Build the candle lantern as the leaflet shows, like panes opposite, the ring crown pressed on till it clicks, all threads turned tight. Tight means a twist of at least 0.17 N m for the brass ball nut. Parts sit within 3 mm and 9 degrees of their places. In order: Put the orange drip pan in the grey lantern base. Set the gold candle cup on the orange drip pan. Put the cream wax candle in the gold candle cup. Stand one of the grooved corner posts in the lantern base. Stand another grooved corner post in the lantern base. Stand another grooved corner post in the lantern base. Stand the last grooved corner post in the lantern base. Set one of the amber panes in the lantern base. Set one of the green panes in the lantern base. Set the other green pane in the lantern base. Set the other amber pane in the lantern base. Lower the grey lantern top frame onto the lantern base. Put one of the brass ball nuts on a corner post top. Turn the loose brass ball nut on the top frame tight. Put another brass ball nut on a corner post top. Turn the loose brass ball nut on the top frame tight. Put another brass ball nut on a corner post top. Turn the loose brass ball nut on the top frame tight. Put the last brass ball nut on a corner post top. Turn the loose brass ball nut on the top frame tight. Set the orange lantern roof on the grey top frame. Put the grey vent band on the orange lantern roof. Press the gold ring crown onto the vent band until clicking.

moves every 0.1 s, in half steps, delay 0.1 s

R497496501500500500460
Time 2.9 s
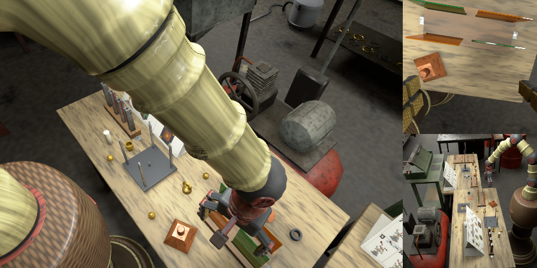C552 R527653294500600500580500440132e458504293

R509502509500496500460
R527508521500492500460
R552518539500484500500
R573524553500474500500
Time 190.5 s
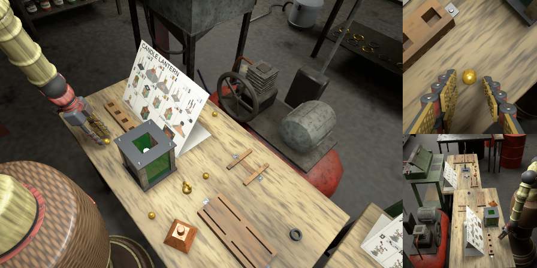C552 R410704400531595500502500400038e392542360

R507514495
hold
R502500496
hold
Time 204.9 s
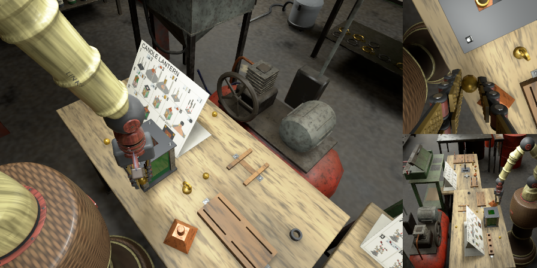C552 R465661337500600500588500548023e423500308

R488476535500408500500
R487484536502408501500
R486492538502410501500
R488498539502416501500
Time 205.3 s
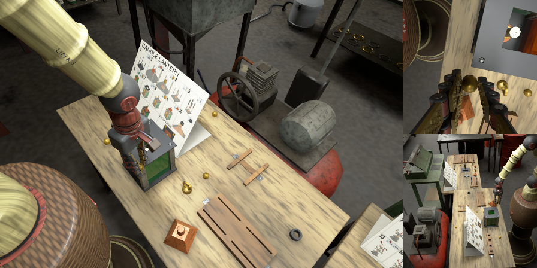C552 R462657344501600500540500592023e420499310

R488514530502438501500
R492526519502462501500
R496522507
R499508502
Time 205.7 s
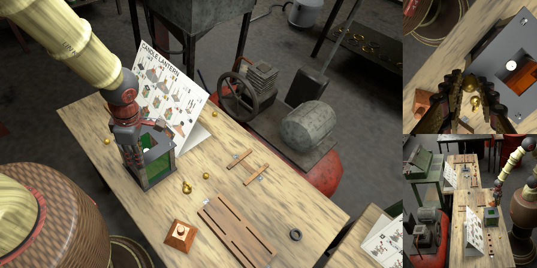C552 R461661350500600500502500600023e423501315

hold
hold
hold
hold
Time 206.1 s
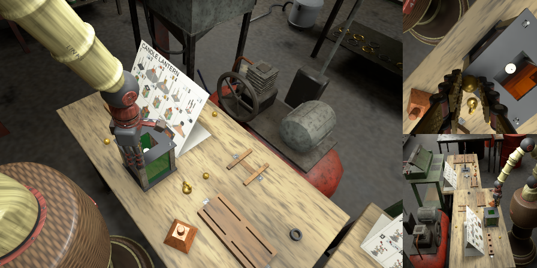C552 R460661350500600500502500600023e423501315

hold
R502496496
hold
hold
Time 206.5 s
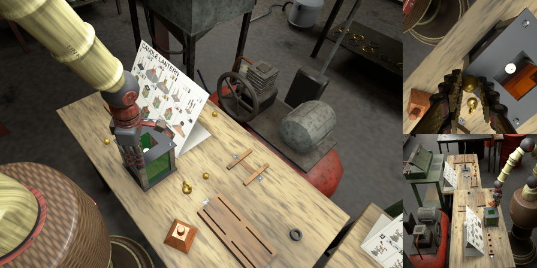C552 R461661350500600500502500600023e423501315

hold
R498500499
R498502499498498499500
R498506499
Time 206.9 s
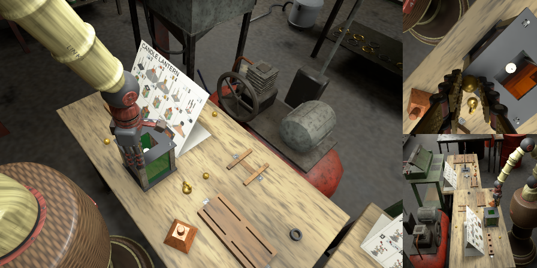C552 R461662350500600500502500600023e423501315

R500506500
R499506497
R501506498
R501504498
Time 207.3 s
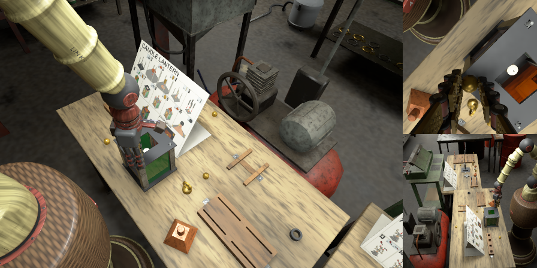C552 R460663350500600499502501600023e424502316

R501496498
hold
hold
hold
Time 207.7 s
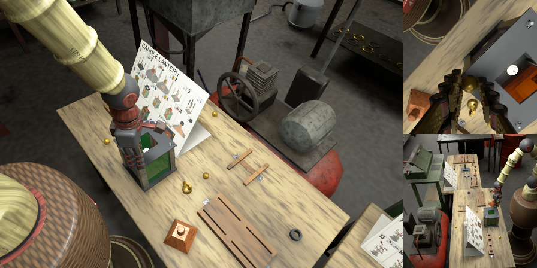C552 R460663350500600499502501600023e424502316

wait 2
R501496498500546500500
R501498498500590500500
R501498498500614500500
R501498498500614500500
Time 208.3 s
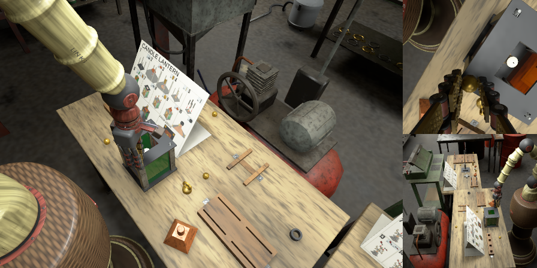C552 R460663350500600499540500592023e425502316

R500498500499616502500
R500498500499616502500
R500498500500616500500
R500498500500616500500
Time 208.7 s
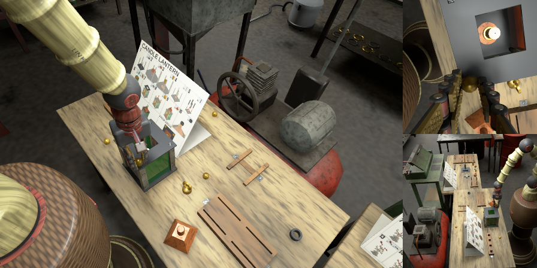C552 R460663350499600500594501535023e425502316

R500498500500616500500
R500498500500614500500
R500498500500614500500
R500498500500616500500
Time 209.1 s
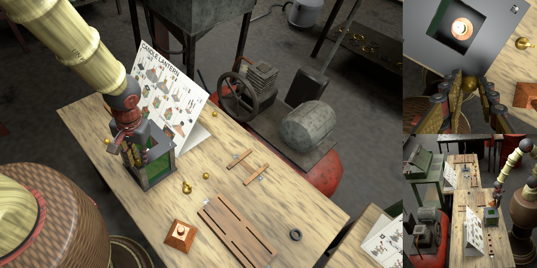C552 R460664350499600500590501456023e425502317

R500498500500616500500
R502498501500616500500
R502498501501616498500
R502498501501616498500e498502499
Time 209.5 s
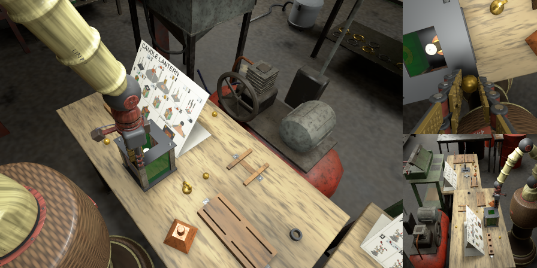C552 R460664350499600500530501405023e426502317

R502498501501614498500
R502498501500614500500
R502498501500616500500
R502498501501616498500
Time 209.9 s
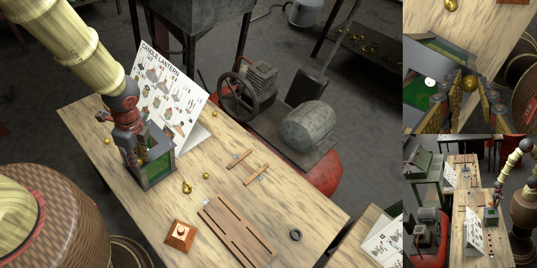C552 R460664350500600501453500412023e425502317

R502498501499616497500
R502498501501616498500
R502498501501616498500
R503498499501614498500
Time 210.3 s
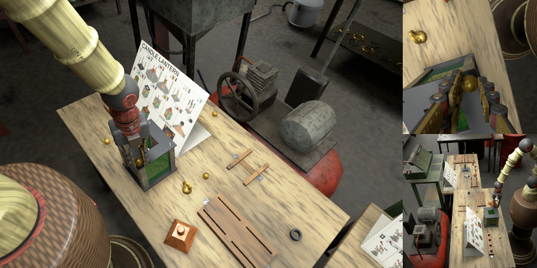C552 R460664350500600500403500474023e425502317

R503498499501614498500
R503498499501608498500
R503498499501572498500
hold
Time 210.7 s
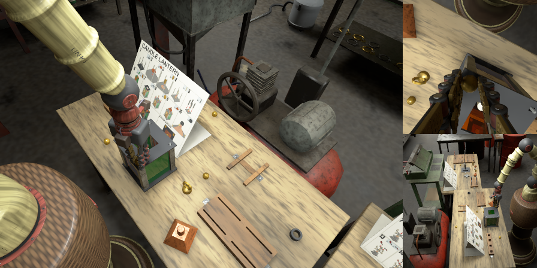C552 R460664350500600500412500548023e425502317

hold
hold
R499498497500500500500
hold
hold
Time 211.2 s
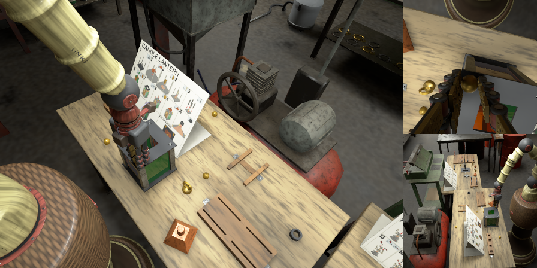C552 R460664350500600500415500553023e425502317

hold
R499496497500500500500
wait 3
R501498498500496500510
R503498499501486498508
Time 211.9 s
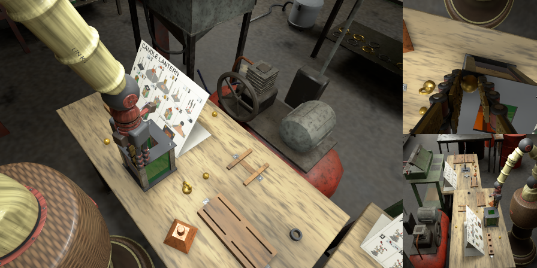C552 R460664350500600500415500552023e425502317

R503498499501450498500
R503498499501410498500
R499498497500388500500
R499498497500384500500
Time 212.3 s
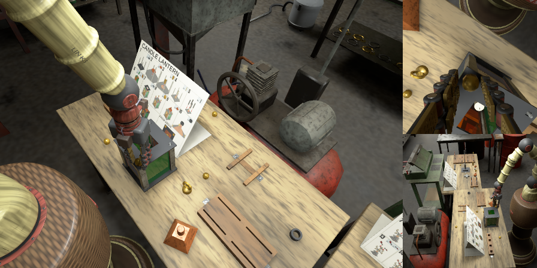C552 R461664351501600500400501503031e425502317

R499496497500384500500
R499496497500382500500
R499498497502382501500
R499498497502382501500
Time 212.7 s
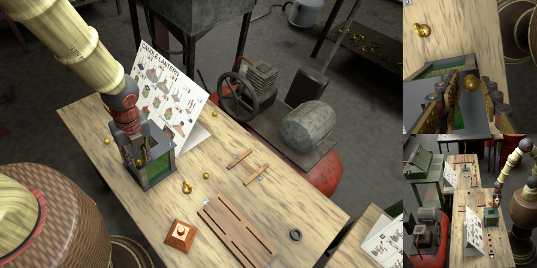C552 R461664351501600501430501429031e425502317

R499498497500384500500
R499496497500384500500
R499498497500384500500
R501498498500382500500
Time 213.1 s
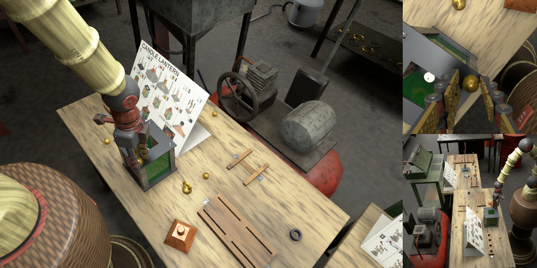C552 R461664351500600501504501400031e425502317

R499498497500382500500
R499496497500384500500
R499496497502384501500
R499498497502382501500
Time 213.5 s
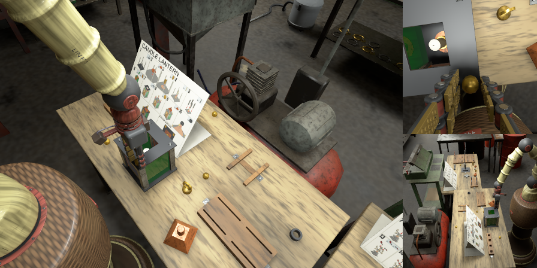C552 R460664351499600501576501435031e426502317

R501498498500382500500
R501498498500384500500
R501496498500384500500
R499498497500384500500
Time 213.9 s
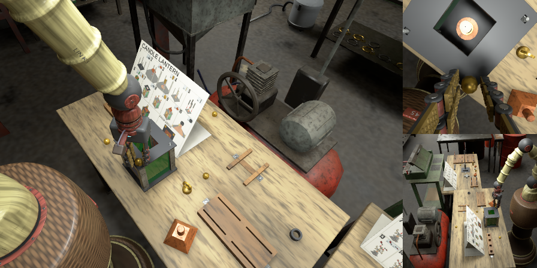C552 R461664351499600500599501511031e426502317

R499498497500382500500
R499498497500382500500
R499496497502384501500
R499496497502384501500
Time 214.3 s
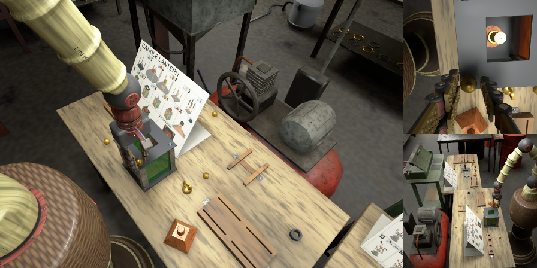C552 R461664351500600499560501580031e426502317

R499498497502384501500
R500498500500382500500
R501498498500382500500
R501496498502390501489
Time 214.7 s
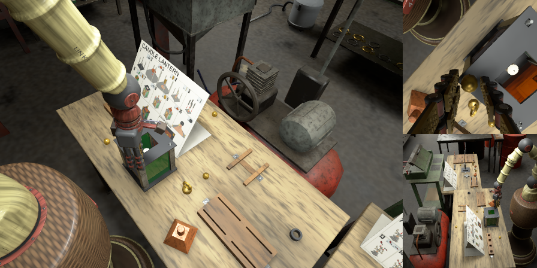C552 R461664351500600499482501598031e426502318

R499498497502426501500
R499498497501474498500
R499498497500536500500
R499496497500586500500
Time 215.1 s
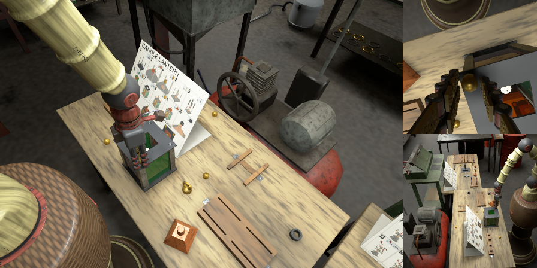C552 R461664351501600499461501592026e426502318

R499496497500612500500
R498496499498618499500
R498496499500618500500
R498498499500618500495
